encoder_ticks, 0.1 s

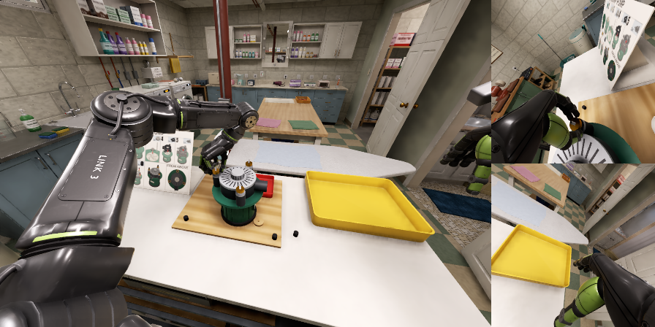R joints 119 44 -93 84 -96 81 -137, 578 -239 1209, -1 0 -100, 100 -4 -1, 96, tips 15 -12 123, 21 106 124, 4 106 125, -13 107 122, -28 104 102. L joints 121 37 -128 77 104 -115 157, 480 364 1081, -1 1 -100, 64 -77 -1, 22, tips 14 -26 125, 24 -63 125, 6 -64 125, -10 -43 56, -22 -42 51. Torso joints 434. Base. Camera 104 41 1423, 74 39 -55, 47 -88 0
3398,2545,986,3003,956,2973,485,96,15,-12,123,21,106,124,4,106,125,-13,107,122,-28,104,102,3430,2471,594,2929,3231,741,3836,22,14,-26,125,24,-63,125,6,-64,125,-10,-43,56,-22,-42,51,434,0,0,2048

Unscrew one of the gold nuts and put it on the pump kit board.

3398,2544,986,3002,956,2974,485,96,15,-12,123,21,106,124,4,106,125,-13,107,122,-28,104,102,3463,2501,589,3025,3157,790,3712,31,15,-22,124,24,-70,125,6,-70,125,-10,-43,59,-21,-40,53,434,0,0,2048
